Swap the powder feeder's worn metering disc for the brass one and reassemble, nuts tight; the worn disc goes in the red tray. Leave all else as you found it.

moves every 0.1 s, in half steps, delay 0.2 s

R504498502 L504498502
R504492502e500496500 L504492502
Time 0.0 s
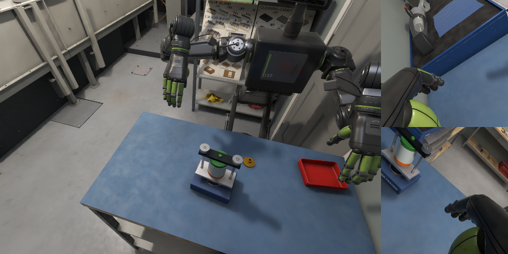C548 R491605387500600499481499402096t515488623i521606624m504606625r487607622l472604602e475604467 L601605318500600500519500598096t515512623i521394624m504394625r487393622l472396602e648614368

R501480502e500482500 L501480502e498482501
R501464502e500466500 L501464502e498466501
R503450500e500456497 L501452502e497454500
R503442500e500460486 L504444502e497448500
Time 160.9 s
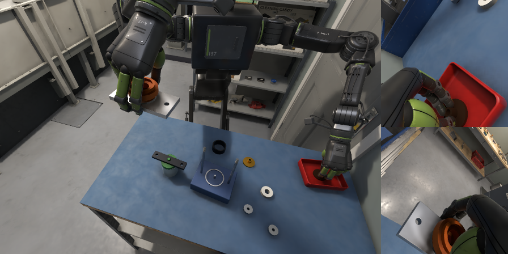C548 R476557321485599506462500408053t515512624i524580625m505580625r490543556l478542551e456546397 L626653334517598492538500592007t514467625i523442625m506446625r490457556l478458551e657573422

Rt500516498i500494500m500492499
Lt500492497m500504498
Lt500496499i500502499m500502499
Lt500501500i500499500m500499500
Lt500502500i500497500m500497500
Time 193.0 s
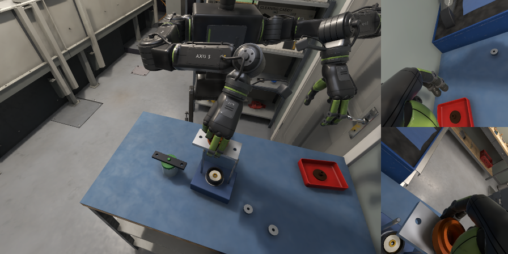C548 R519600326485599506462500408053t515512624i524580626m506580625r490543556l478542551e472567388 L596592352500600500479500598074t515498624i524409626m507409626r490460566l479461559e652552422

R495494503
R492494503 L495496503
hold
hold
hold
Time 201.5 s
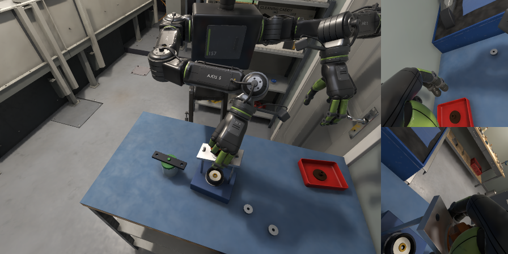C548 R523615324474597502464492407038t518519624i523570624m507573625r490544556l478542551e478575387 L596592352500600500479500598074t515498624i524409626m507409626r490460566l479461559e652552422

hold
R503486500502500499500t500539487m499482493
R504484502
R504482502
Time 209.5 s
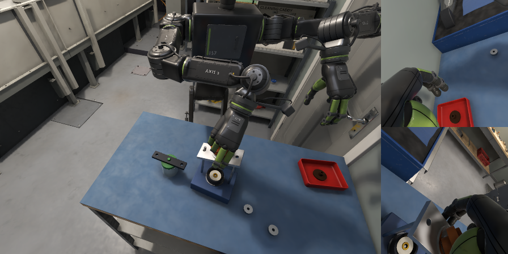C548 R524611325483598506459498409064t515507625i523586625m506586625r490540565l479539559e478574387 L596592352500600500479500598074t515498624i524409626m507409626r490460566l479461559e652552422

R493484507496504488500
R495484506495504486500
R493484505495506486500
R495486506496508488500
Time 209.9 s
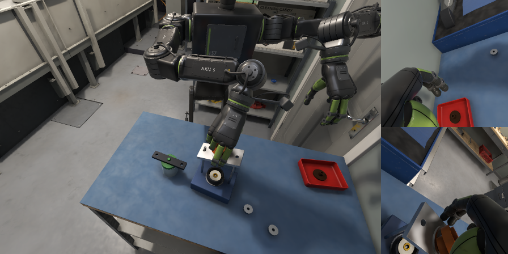C548 R523608325491599504456500410064t515507625i523586625m506586625r490540565l479539559e475574387 L596592352500600500479500598074t515498624i524409626m507409626r490460566l479461559e652552422

R495490506499512488500
R493492505502518486500
R492492506504520485500e502498499
R492494506506522484500e500490500
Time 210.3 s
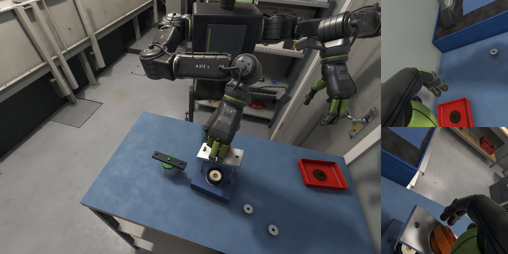C548 R523606326501600503450503414064t515507625i523586625m506586625r490540565l479539559e472574387 L596592352500600500479500598074t515498624i524409626m507409626r490460566l479461559e652552422

R492492506506522484500e494480502
R492490506504520485500
R493490505504520485500e494486502
R492500506505522487500e498490501
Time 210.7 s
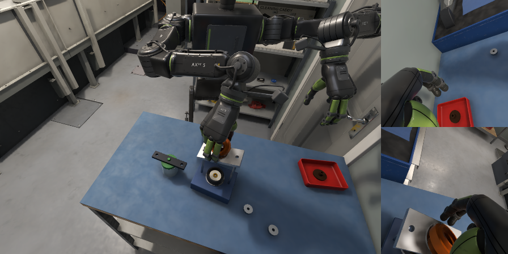C548 R522605327513599505437513423064t515507625i523586625m506586625r490540565l479539559e471572388 L596591352500600500479500598074t515498624i524409626m507409626r490460566l479461559e652552422

R492492506504522485500e494492502
R493492507504520485500
R495492503503512490500
hold
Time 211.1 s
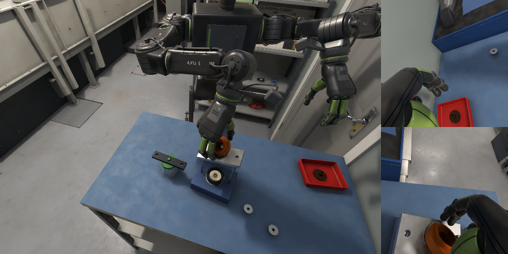C548 R522603327527596505427524436064t515507625i523586625m506586625r490540566l479539559e469570388 L596591352500600500479500598074t515498624i524409626m507409626r490460566l479461559e652551422

hold
hold
hold
hold
Rt500511500i500488500m500488500
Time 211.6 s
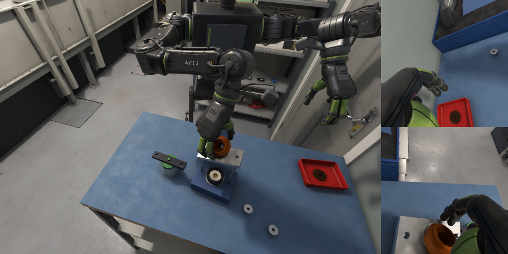C548 R522604327528596506426525438064t515507625i523586625m506586625r490540566l479539559e469570388 L596592352500600500479500598074t515498624i524409626m507409626r490460566l479461559e652552422

hold
Rt500511500i500488500m500488500
Rt500502500i500495500m500492500
R498498504t500503499i500499499m500499499
Rt500508499i500498499m500498499r500500497l501500498
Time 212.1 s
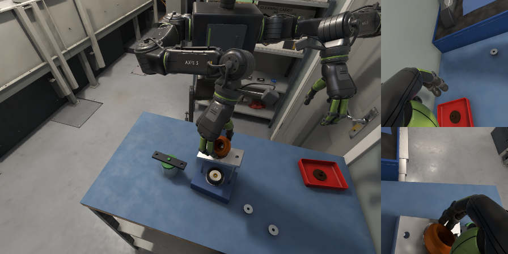C548 R522604327528596506426525437047t515515625i524576626m506577625r490540566l479539559e469570388 L596592352500600500479500598074t515498624i524409626m507409626r490460566l479461559e652552422

Rt500510499m500499499
Ri499495500m500496499l501500497
Rt501508499m500495499r500500497l501500497
Ri499494500
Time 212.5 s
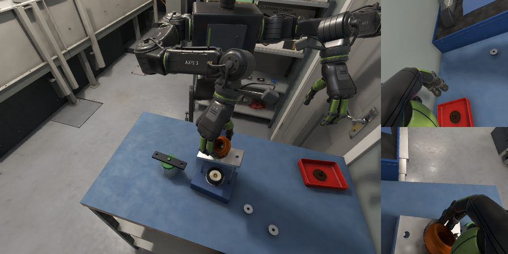C548 R522604327528596506426525437046t515516624i524577625m506577625r490540563l479539558e469570388 L596592352500600500479500598074t515498624i524409626m507409626r490460566l479461559e652552422

Rr500500497l500500498
R495490503r500500497l500500498
R493478505
R490472510498498501500r499501497l500501498
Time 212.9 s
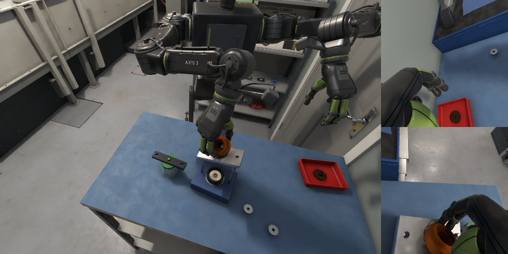C548 R522604327528596506426525437045t515516624i524576626m506576625r491540561l480539555e469570388 L596592352500600500479500598074t515498624i524409626m507409626r490460566l479461559e652552422

R487474516495498503500
R483482534491494509500e470476509
R476492556487486516500r500501499l500501499e447464518
R471500574483482522500e437460525
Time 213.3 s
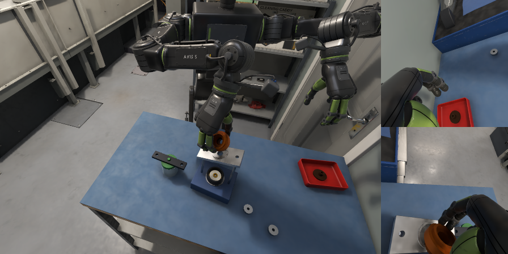C548 R520599330526597504427522436045t515516624i524576626m506576625r490541557l479540552e464566389 L596592352500600500479500598074t515498624i524409626m507409626r490460566l479461559e652552422

R469500581482480523500e442452529
R469510581480478524500r500501499l500501499e450452530
R468520576480478524500e462462527
R473540563483482522500e474476518
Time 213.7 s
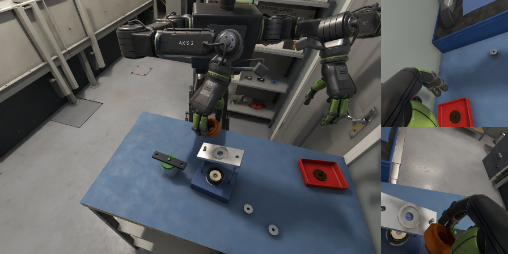C548 R514599343512599494433504426045t515516624i524576626m506576625r490542557l478541552e454559394 L596592352500600500479500598074t515498624i524409626m507409626r490460566l479461559e652552422

R477560543488486518500e487496506
R479574529490488514500e493518497
R482578523489488512500e497534492
R483578522489490512500e502538489
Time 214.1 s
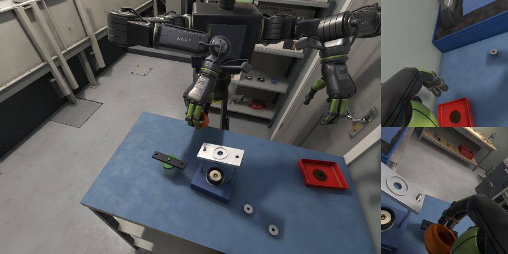C548 R508608355498598482445483418045t515516624i524576626m506576625r490542556l478542551e448554398 L596591352500600500479500598074t515498624i524409626m507409626r490460566l479461559e652552422

R483578522491490511500e506542488
R485576520491490511500e511542488
R487574516493492510500e515542487
R491570511495494506500e512546489
